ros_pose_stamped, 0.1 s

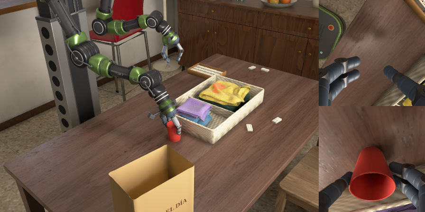R 684 -163 58, 11 25 -96, -91 41 0, 53, tips 0 -36 146, 12 35 147, -12 35 147. L 399 275 152, 14 -2 -99, 90 43 12, 36, tips 0 27 145, 12 -26 146, -12 -26 147. Base. Camera 1334 -1145 864, -51 69 -51, 82 57 -4
right_pose: {position: {x: 0.6837, y: -0.1631, z: 0.0581}, orientation: {x: -0.537, y: 0.832, z: 0.076, w: 0.115}}
right_gripper: {position: 0.0532}
right_thumb: {thumb_x: 0.0000, thumb_y: -0.0356, thumb_z: 0.1459}
right_index: {index_x: 0.0115, index_y: 0.0347, index_z: 0.1468}
right_middle: {middle_x: -0.0115, middle_y: 0.0348, middle_z: 0.1472}
left_pose: {position: {x: 0.3992, y: 0.2754, z: 0.1524}, orientation: {x: 0.533, y: 0.843, z: 0.028, w: 0.064}}
left_gripper: {position: 0.0363}
left_thumb: {thumb_x: 0.0000, thumb_y: 0.0272, thumb_z: 0.1453}
left_index: {index_x: 0.0115, index_y: -0.0263, index_z: 0.1463}
left_middle: {middle_x: -0.0115, middle_y: -0.0261, middle_z: 0.1466}
base: {forward: 0.0000, left: 0.0000, turn_left: 0.000}

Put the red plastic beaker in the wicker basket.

right_pose: {position: {x: 0.6838, y: -0.1631, z: 0.0581}, orientation: {x: -0.537, y: 0.832, z: 0.075, w: 0.115}}
right_gripper: {position: 0.0373}
right_thumb: {thumb_x: 0.0000, thumb_y: -0.0285, thumb_z: 0.1444}
right_index: {index_x: 0.0115, index_y: 0.0307, index_z: 0.1458}
right_middle: {middle_x: -0.0115, middle_y: 0.0309, middle_z: 0.1462}
left_pose: {position: {x: 0.3992, y: 0.2755, z: 0.1523}, orientation: {x: 0.533, y: 0.843, z: 0.028, w: 0.064}}
left_thumb: {thumb_x: 0.0000, thumb_y: 0.0275, thumb_z: 0.1456}
left_index: {index_x: 0.0115, index_y: -0.0270, index_z: 0.1461}
left_middle: {middle_x: -0.0115, middle_y: -0.0262, middle_z: 0.1467}
